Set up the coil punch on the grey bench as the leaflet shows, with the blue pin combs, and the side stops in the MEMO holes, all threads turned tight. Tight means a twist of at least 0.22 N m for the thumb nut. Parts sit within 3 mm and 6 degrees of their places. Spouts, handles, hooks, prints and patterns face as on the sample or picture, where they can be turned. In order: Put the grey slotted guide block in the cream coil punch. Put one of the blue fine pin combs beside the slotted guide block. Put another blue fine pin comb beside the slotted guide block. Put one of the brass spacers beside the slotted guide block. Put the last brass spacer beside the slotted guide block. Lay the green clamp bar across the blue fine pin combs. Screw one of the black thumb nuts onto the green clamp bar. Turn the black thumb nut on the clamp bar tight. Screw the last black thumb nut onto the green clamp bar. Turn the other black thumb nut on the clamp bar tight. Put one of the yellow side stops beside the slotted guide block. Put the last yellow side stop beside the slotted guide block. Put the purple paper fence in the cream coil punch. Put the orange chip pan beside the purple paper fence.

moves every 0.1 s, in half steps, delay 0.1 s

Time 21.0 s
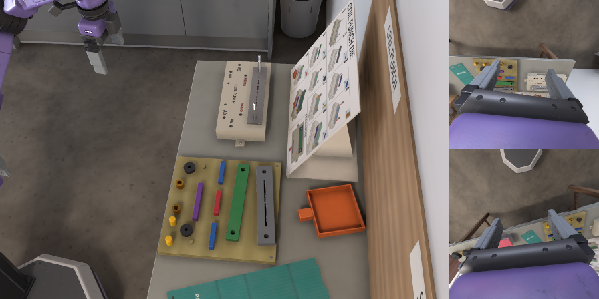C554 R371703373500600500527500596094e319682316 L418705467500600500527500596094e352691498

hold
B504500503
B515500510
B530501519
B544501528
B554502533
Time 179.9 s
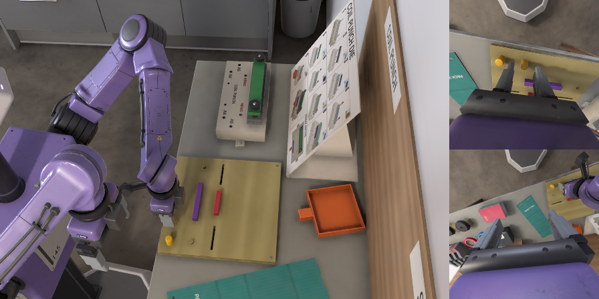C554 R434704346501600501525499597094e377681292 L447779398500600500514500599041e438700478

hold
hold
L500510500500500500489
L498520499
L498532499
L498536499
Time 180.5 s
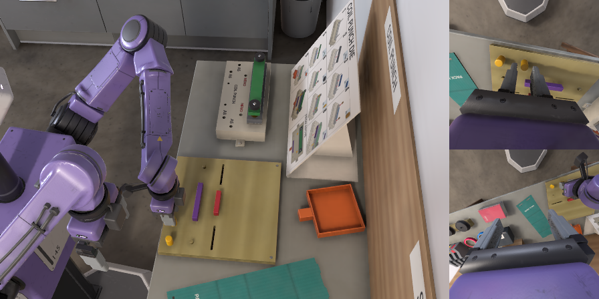C554 R434704346501600501525499597094e377681292 L447781398500600500514500599030e439701477

L500534500
L500528500
L499520502
L500512500e506510501
L500506500
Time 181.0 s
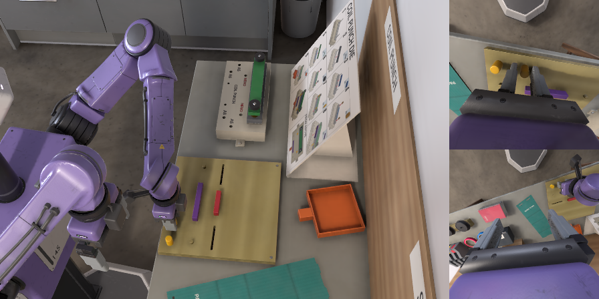C554 R434704346501600501525499597094e377681292 L447787398500600500514500599030e441702476

hold
hold
hold
hold
L500500500500498500470
hold
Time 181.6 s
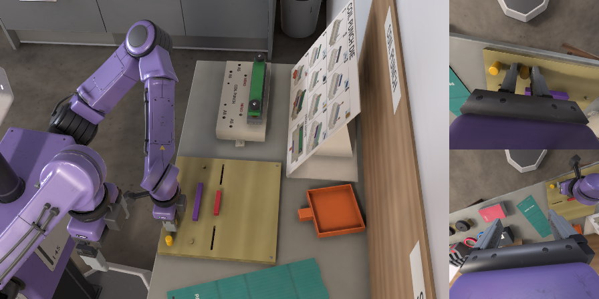C554 R434704346501600501525499597094e377681293 L447788398500600500514500599024e441703476

hold
hold
L498492499
L498476499
L505460512
L518446531
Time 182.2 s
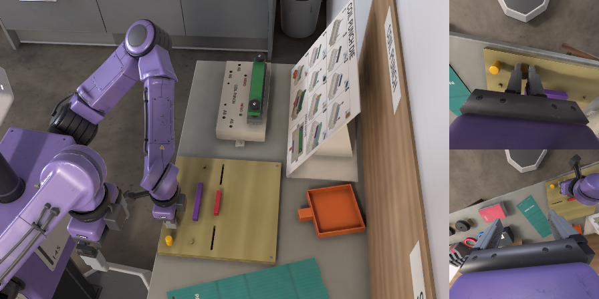C554 R434704346501600501525499597094e377681293 L447785398500600500513500599016e440702477

L535450564e462518573
L555460598e456540594
L567476622e450560607
L575486634e445570602
L575492637e447578590
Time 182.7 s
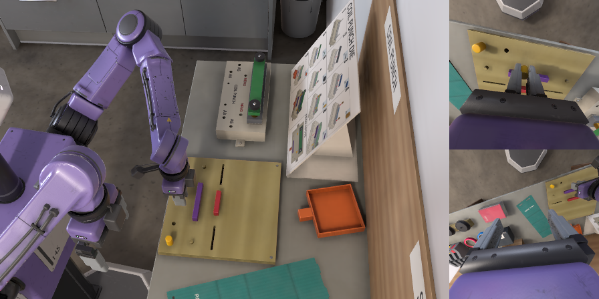C554 R434704346501600501525499597094e377681292 L457777415500600499513501599016e430710496

L575492637
L575494639
L576494640
L576494640
L576494640
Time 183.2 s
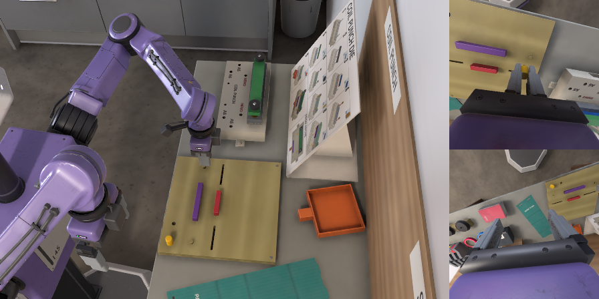C554 R434704346501600501525499597094e377681292 L473775443500600499513501599016e420726510

L576494640
L576494640
L571498633
L563502618
L549506591
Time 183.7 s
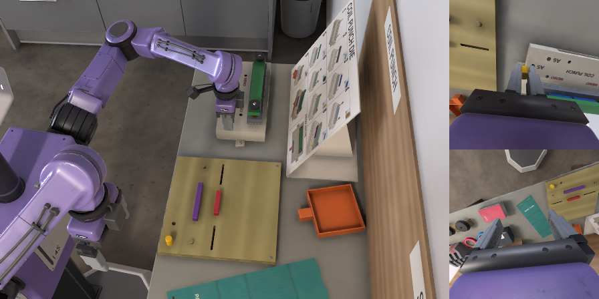C554 R434704346501600501525499597094e377681292 L488774472499600499513501599016e416732513

L535510561
L520510536
L509510518
L504506506
hold
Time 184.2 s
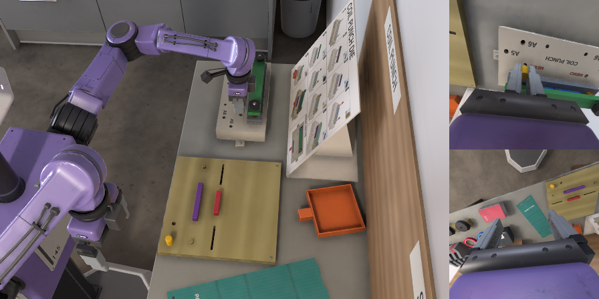C554 R434704346501600501525499597094e377681292 L494776482500600500513500599016e417732513

hold
hold
L500500500
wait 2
L500502500
L500506500
L498510499
L498512499
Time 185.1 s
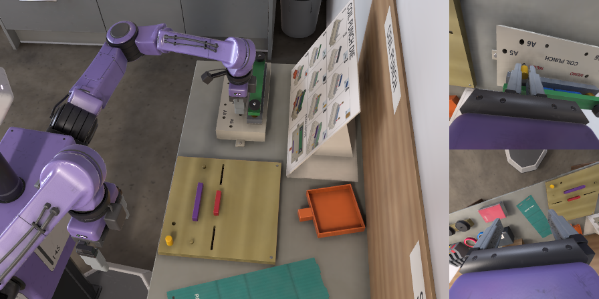C554 R434704346501600501525499597094e377681292 L494777483500600500513500599016e417732513

L498514499
L500514500
L500514500
L500514500
L500512500
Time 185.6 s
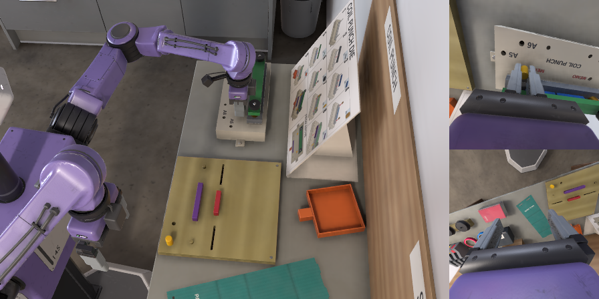C554 R434704346501600501525499597094e377681292 L494780483500600500513500599016e417733513

L500512500
hold
hold
L500504500
hold
hold
L500500500
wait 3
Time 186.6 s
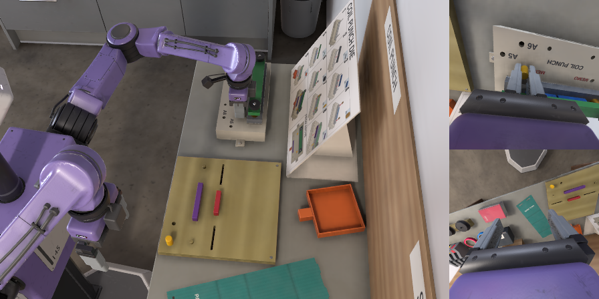C554 R434704346501600501525499597094e377681292 L494781482500600500513500599016e417734513

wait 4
L500500500500500500514
hold
hold
hold
L500496500
L500484500
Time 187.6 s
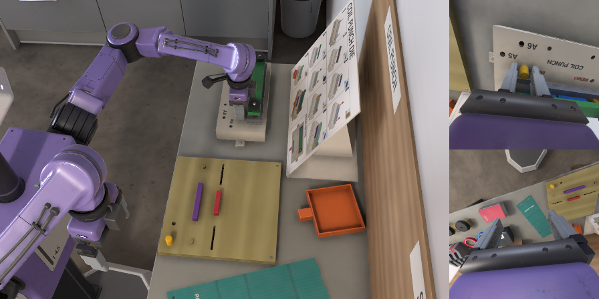C554 R434704346501600501525499597094e377681292 L494781483500600500513500599030e417734513

L499466497
L496432489
L489404477
L475394450e507466490
L460408423
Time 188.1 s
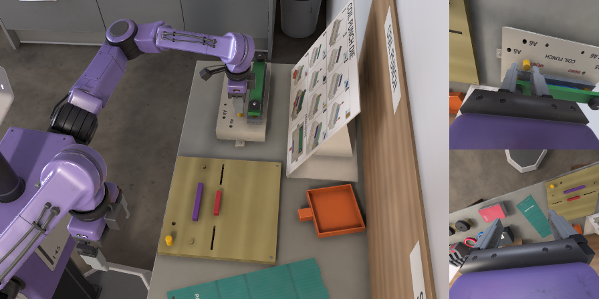C554 R434704346501600501525499597094e377681292 L493767479500600500513500599030e417729512

L447444394
L438478376
L432504366
L431516364
L430520361e521458475
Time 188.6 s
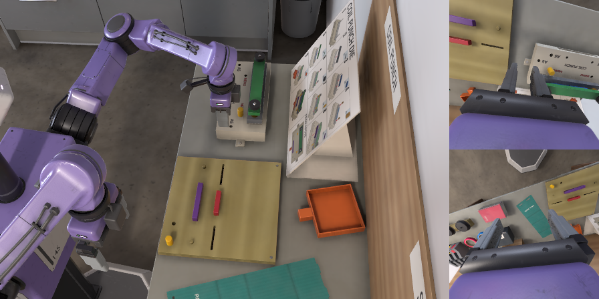C554 R434704346501600501525499597094e377681293 L480761454500600501513499599030e419722509

L430522361e530454466
L428522360e535448457
L430522361e538440445
L430522361e542436432
L429522358e546434420
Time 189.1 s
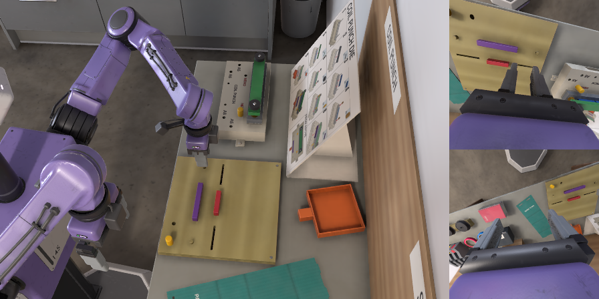C554 R434704346501600501525499597094e377681293 L466765426500600501513499599030e426710499

L429522358e548436407
L429522358e543434394
L430526361
L432532366
L440540386
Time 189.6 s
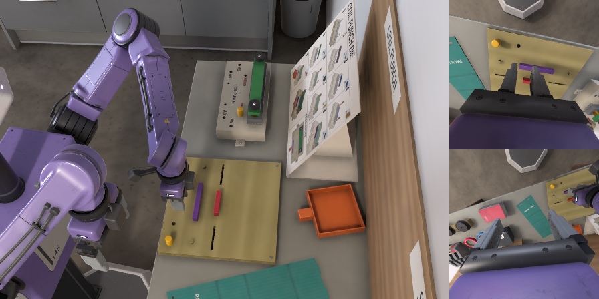C554 R434704346501600501525499597094e377681292 L452770397500600501513499599030e435695476

L453546410
L472544444e524500443
L485536471
L495526488
L499516497
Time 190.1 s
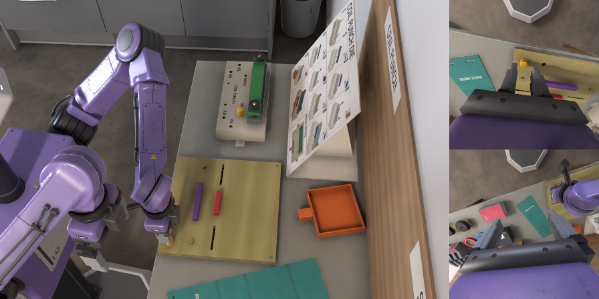C554 R434704346501600501525499597094e377681292 L445778385500600501513499599030e439694463

hold
hold
hold
hold
hold
L500510500
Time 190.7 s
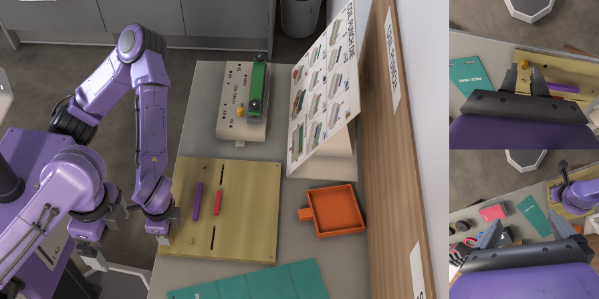C554 R434704346501600501525499597094e377681292 L445779385500600500513500599030e440694463

L500520500
L498532499
L500538500
L500536500
L500528500e512512495
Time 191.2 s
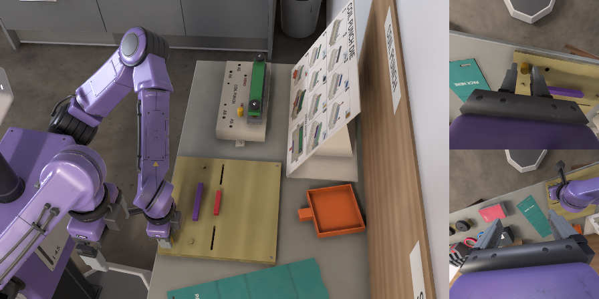C554 R434704346501600501525499597094e377681292 L445785385500600500513500599030e441695461

L498518499
L500512500
hold
hold
hold
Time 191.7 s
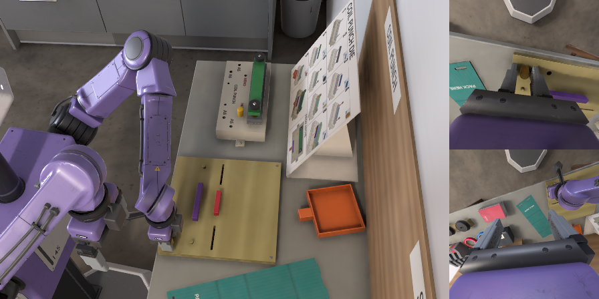C554 R434704346501600501525499597094e377681292 L445788385500600500513500599030e443697460

hold
hold
L500500500500500500470
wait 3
L500492500
L500478500
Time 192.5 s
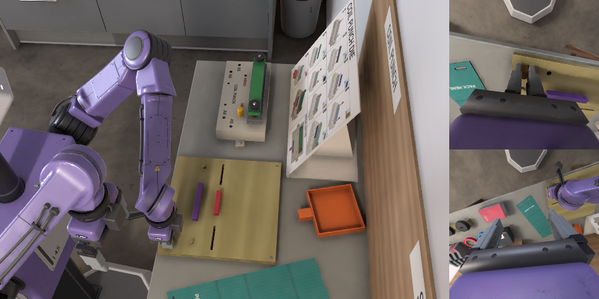C554 R434704346501600501525499597094e377681292 L445787385500600500513500599016e443697460

L504464511
L511456532
L524460565e476506577
L540468600e471524610
L551478627e462540628
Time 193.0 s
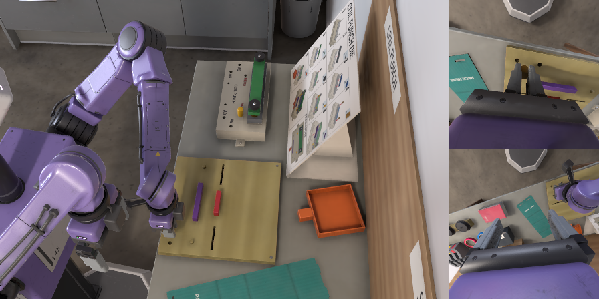C554 R434704346501600501525498597094e377681292 L449779393500600499513501599015e438697472

L555486643e452554635
L555490647e445566631
L555490647e439576619
L557490648e437584607
L557490648e436594594
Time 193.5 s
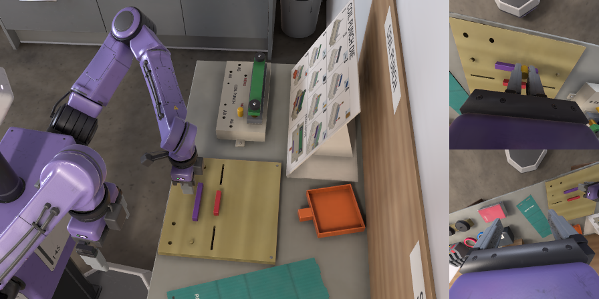C554 R434704346501600501525499597094e377681292 L461776423500600499513501599015e426711500

L557492648e443610581
L557492648e448616566
L559492649e454608549
L559492649
L558492651
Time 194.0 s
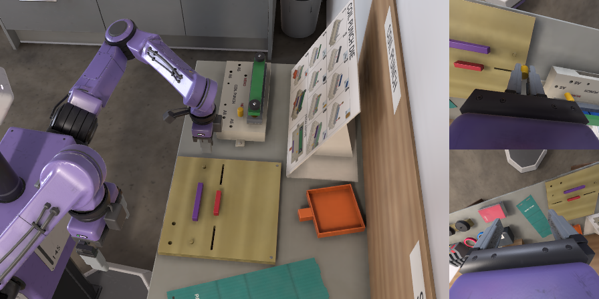C554 R434704346501600501525499597094e377681292 L473774454500600498513502599015e415734514

L558490651
L558490651
L559490649
L559490649
L559490649
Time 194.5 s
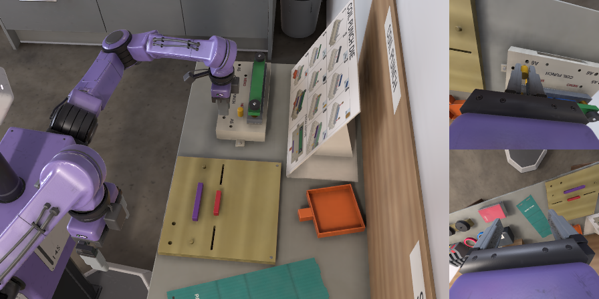C554 R434704346501600501525499597094e377681293 L485772485499600499513501599015e411742516

L558490651
L558492651
L554496640
L548506624504500497500
L537516594
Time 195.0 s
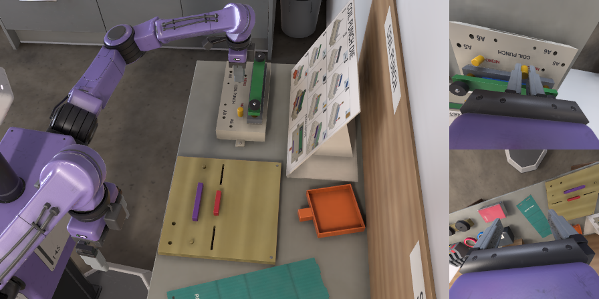C554 R434704346501600501525499597094e377681292 L497772515499600498513502599015e415734513

L524522561
L512522530
L505516513
L503508504
hold
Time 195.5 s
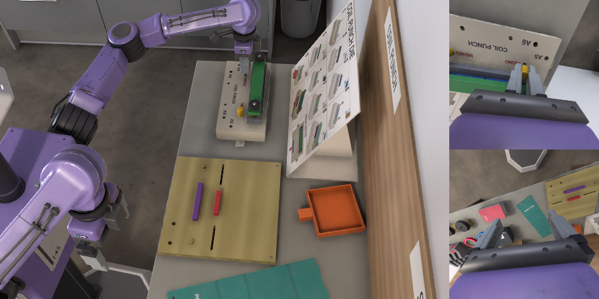C554 R434704346501600501525499597094e377681293 L500776523500600500513500599015e417733512

hold
L500500500
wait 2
L500502500
L500506500
L498510499
L498512499
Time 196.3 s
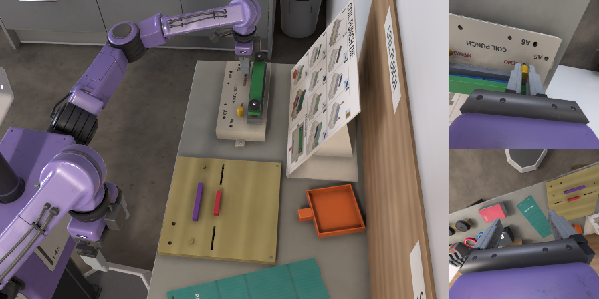C554 R434704346501600501525499597094e377681293 L500777523500600500513500599015e417733512

L498514499
L500514500
L500514500
L500514500
L500512500
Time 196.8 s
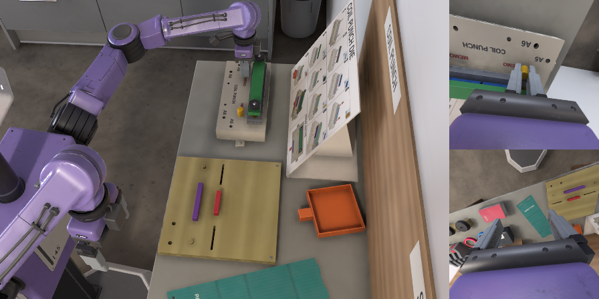C554 R434704346501600501525499597094e377681293 L500780523500600500513500599015e417734513

L500510500
L500508500
hold
hold
hold
L502500501
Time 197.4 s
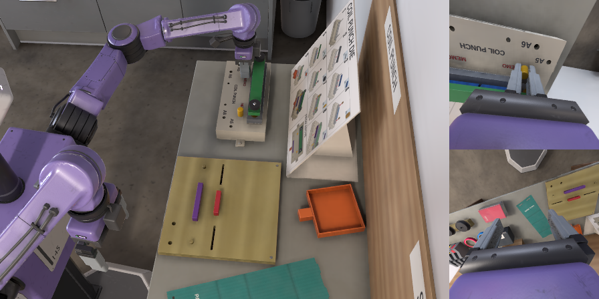C554 R434704346501600501525499597094e377681293 L500781523500600500513500599016e417734513

hold
hold
hold
L500500500501500498511
hold
hold
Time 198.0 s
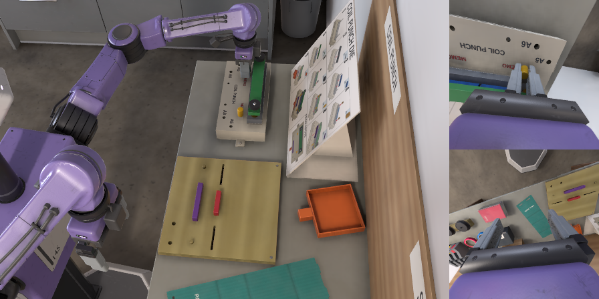C554 R434704346501600501525499597094e377681293 L500781523500600500513500599016e417735513

L500500500500500500500
hold
hold
hold
L500488500
L498472499
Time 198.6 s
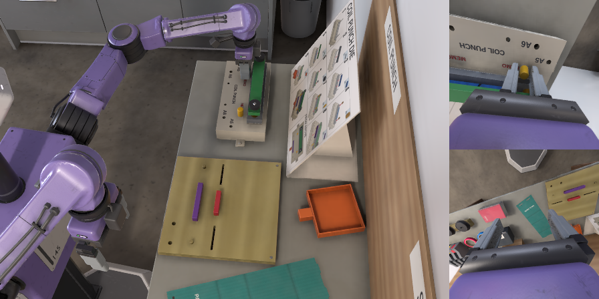C554 R434704346501600501525499597094e377681293 L500781523500600500513500599027e417734513

L498438495
L496404489
L492378471
L483372452499502502500
L473398422501522503500
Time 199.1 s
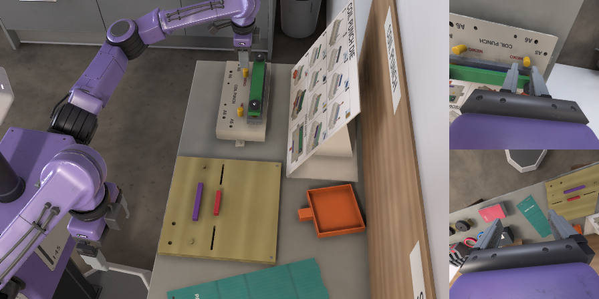C554 R434704346501600501525499597094e377681293 L499761519501600500513500599027e418728511

L465434398501550503500e487498505
L459476375500566500500e485526513
L453504364500570500500e487536514
L450520356499566502500e490536511
L448526352499562502500e495524506
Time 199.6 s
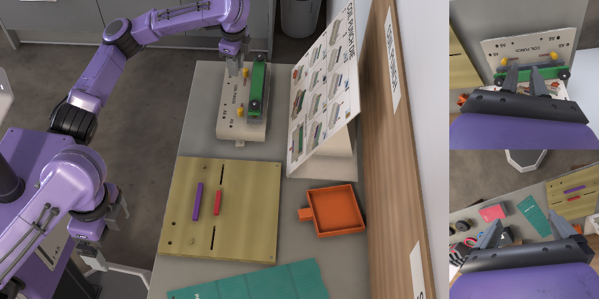C554 R434704346500600501525499597094e377681293 L491754494501600501552499586027e415731513

L449528350499562502500
L449528350499562502500
L449528350497562501500
L449528350497562501500
L449528350496562503500
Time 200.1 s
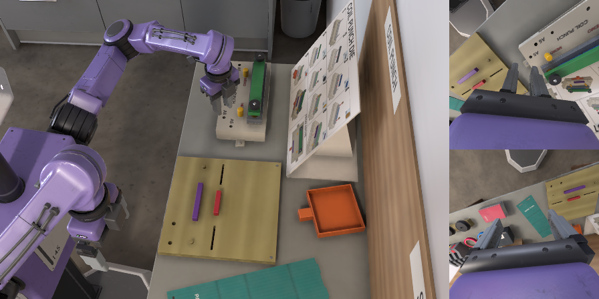C554 R434704346501600501525499597094e377681293 L480760463501600501584499555027e417730512

L450528348499562502500
L450528348497562501500
L448530347497562501500
L448534352497568501500
L451540358497572501500
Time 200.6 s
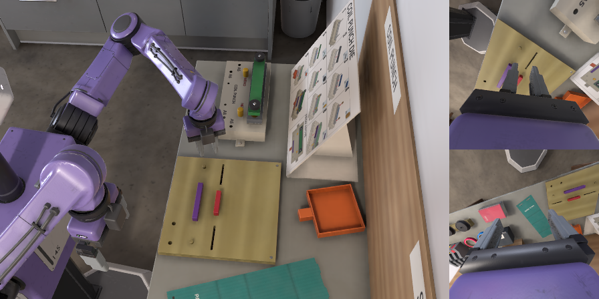C554 R434704346501600501525499597094e377681293 L470765432501600501599499513027e427717503

L457552379497558501500
L466562405497536501500e553492446
L478562440
L487550467
L495534487
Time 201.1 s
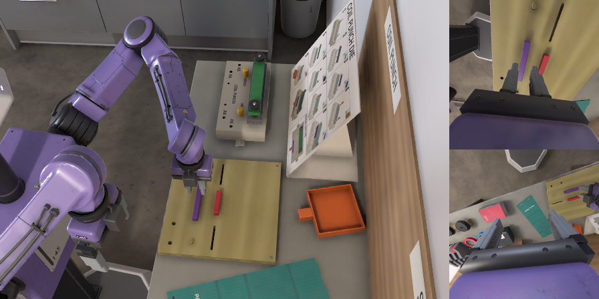C554 R434704346501600501525499597094e377681293 L463777413500600501599500487027e437714492

L498520495
hold
hold
hold
hold
hold
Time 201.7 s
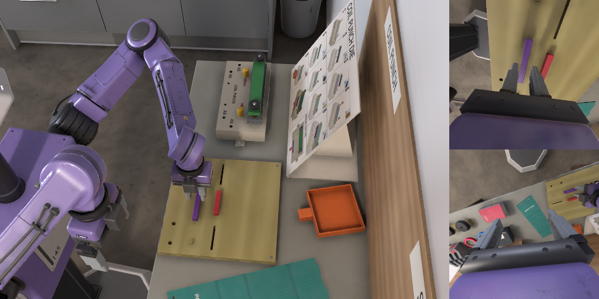C554 R434704346501600501525499597094e377681293 L463779413500600500599500486027e437715492

L499510502
L501522503
L501532503
L499538502
L499536502
L500528500
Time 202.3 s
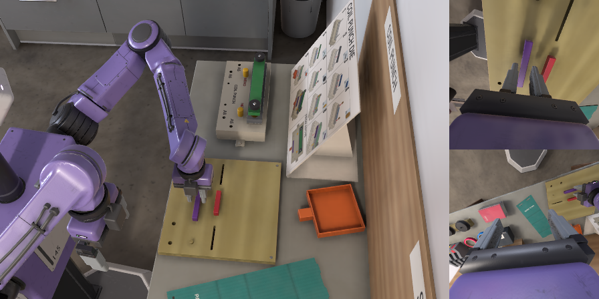C554 R434704346501600501525499597094e377681293 L463785413500600500599500486027e438717492

L500518500
L498512499
hold
hold
hold
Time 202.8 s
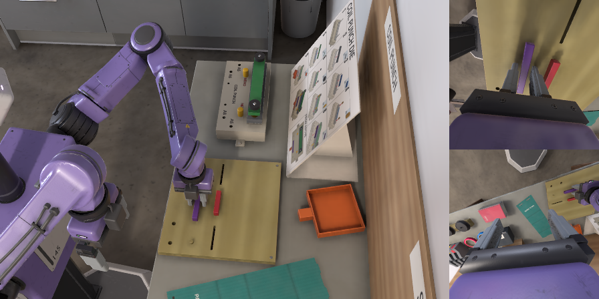C554 R434704346501600501525499597094e377681293 L463788413500600500599500486027e439718492

hold
hold
L500500500500500500474
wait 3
L500492500
L500478500
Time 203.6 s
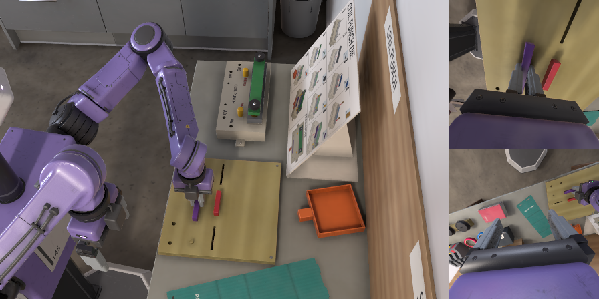C554 R434704346501600501525499597094e377681293 L463788413500600500599500486013e439718492

L505460513
L508448537
L517448575e452522557
L526460611e438550577
L532472636
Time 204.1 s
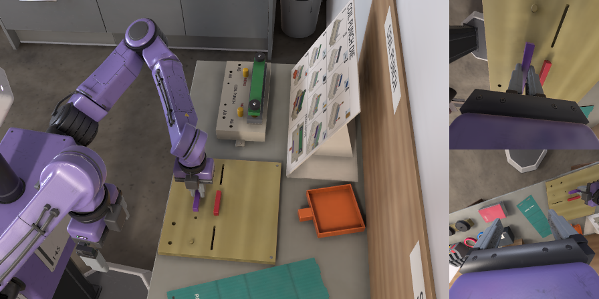C554 R434704346501600501525498597094e377681293 L465779420500600500599500486013e432720500

L534482648
L534486650
L533488650
L533488650
L534488653
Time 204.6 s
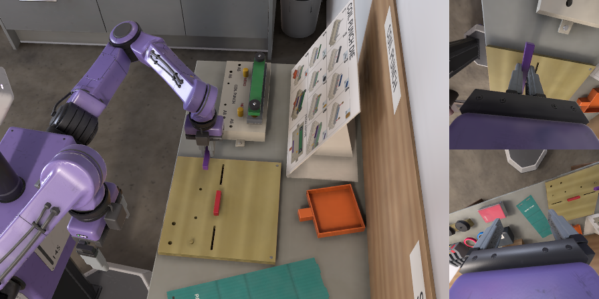C554 R434704346501600501525499597094e377681292 L472775451500600499599500486013e416736514

L534490653
L534490653
L534490653
L534490650502498501500
L531496642
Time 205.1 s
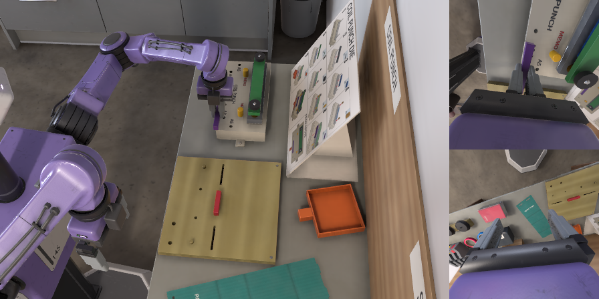C554 R434704346501600501525499597094e377681292 L480773483500600499599500486013e408746517

L527508622
L521518593
L514524558
L506522529
L501516512
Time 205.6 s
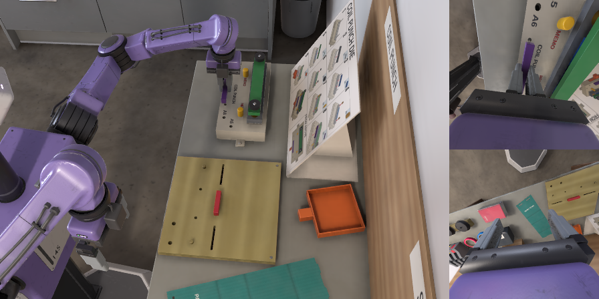C554 R434704346501600501525499597094e377681292 L485775503500600499599500487013e406748517

hold
L500504500
hold
hold
hold
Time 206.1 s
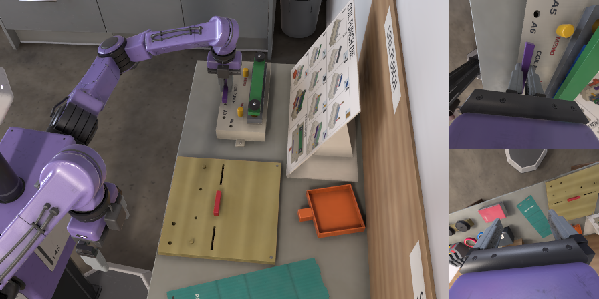C554 R434704346501600501525499597094e377681292 L485777504500600500599500487013e406748517

hold
L500500500
L500504500
L500508500
L500512500
L498512499500502500500
L498512499
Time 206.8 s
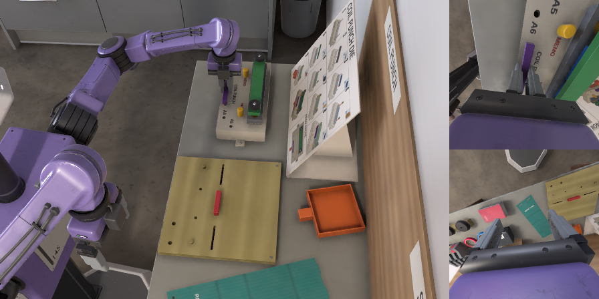C554 R434704346501600501525499597094e377681292 L485779504500600500599500487013e406749517

L500512500
L500512500
L500510500
L500508500
L500506500
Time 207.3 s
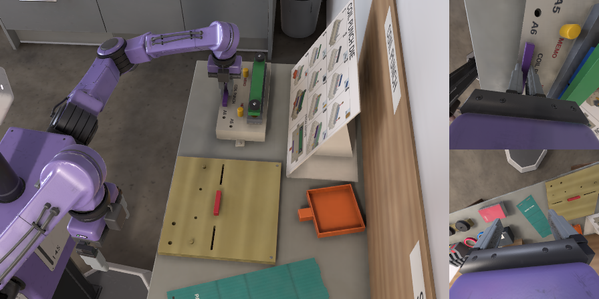C554 R434704346501600501525499597094e377681292 L485781504500600500599500486013e405750517

hold
hold
hold
L500504500500500500528
hold
hold
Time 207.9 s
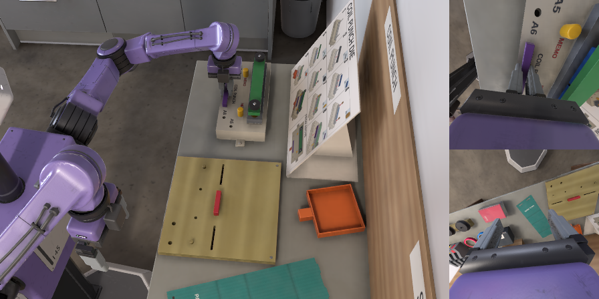C554 R434704346501600501525499597094e377681292 L485782504500600500599500486034e405750517

hold
L498496499
L498482499
L501462498
L503428495
